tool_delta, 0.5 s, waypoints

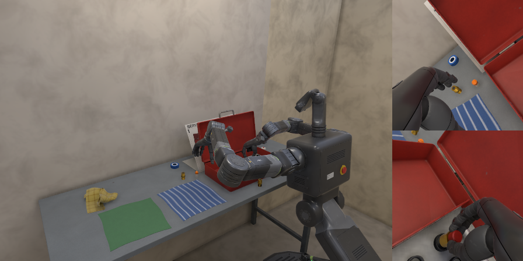R 310 696 1437, 0 100 1, -88 -1 47, 13, tips 15 32 124, 24 59 125, 6 62 125, -10 43 56, -22 41 51. L 44 611 1269, 0 100 0, 54 0 -84, 96, tips 15 12 123, 21 -106 124, 4 -106 125, -13 -107 122, -28 -104 102. Base. Camera 782, 0 34 94, 100 1 0

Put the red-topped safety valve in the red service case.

R499499506501498500487t502518494i498493497m500489495r500500500l500500500 L500500500 B500500500
